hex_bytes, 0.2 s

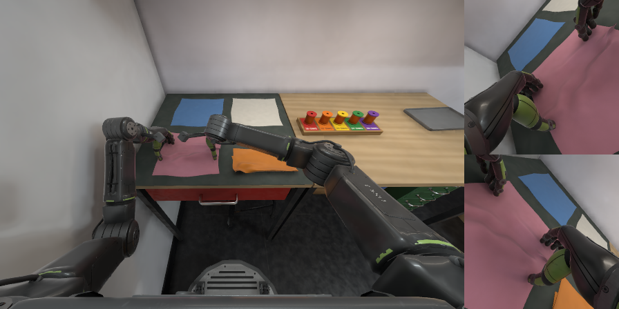R -80 488 459, 0 100 2, -24 -2 97, 74, tips 15 2 124, 21 90 126, 4 91 125, -13 89 121, -28 91 109. L -271 488 456, 0 100 3, -24 3 -97, 75, tips 15 -1 125, 21 -91 125, 4 -91 125, -13 -89 122, -27 -88 110. Base. Head 0 49. Camera 1324, 0 75 66, 100 0 0

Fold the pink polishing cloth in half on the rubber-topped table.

8008008008008008004297FE7FC7FE8048168008008107F38017FC80080B7EA80180080080080080080044B80080C7FF7F980980080080080080180D800807815807800800800800800
